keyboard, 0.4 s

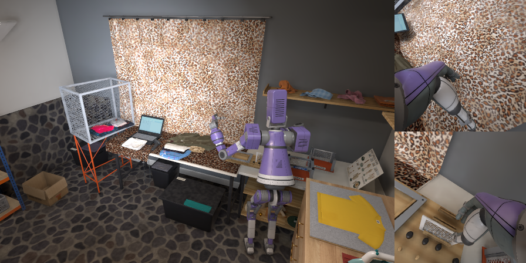R 692 1175 2017, -5 100 2, 42 0 91, 31, tips 15 24 124, 24 70 125, 6 70 126, -10 40 66. L 241 883 2192, 77 2 63, 64 0 -77, 96, tips 15 12 123, 21 -106 124, 4 -106 125, -13 -107 122. Base. Camera 1340, 0 43 90, 100 -1 0

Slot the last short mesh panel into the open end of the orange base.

R> a2 f1 q1 x2 thumb 0 2 0 index 0 -2 0 middle 0 -2 -1
